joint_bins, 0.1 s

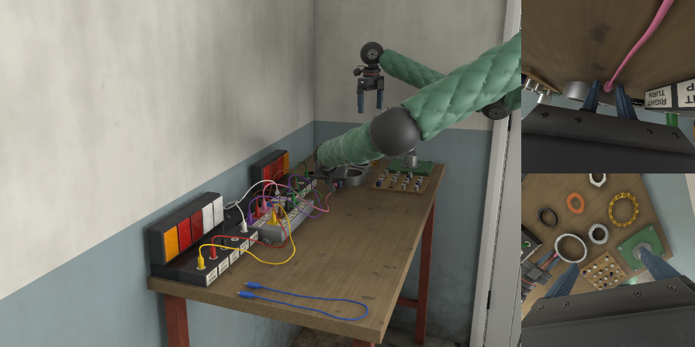R joints 50 5 -36 79 34 -116 39, 887 5 255, 0 0 -100, 0 -100 0, 110. L joints 47 49 -72 83 100 -34 129, 844 269 16, 34 -63 -70, 88 48 0, 28. Torso joints 901. Camera -274 1626 604, 71 -64 -30, -67 -74 -3

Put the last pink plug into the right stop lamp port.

128 128 128 128 128 128 128 255 128 128 128 128 128 128 128 0 128
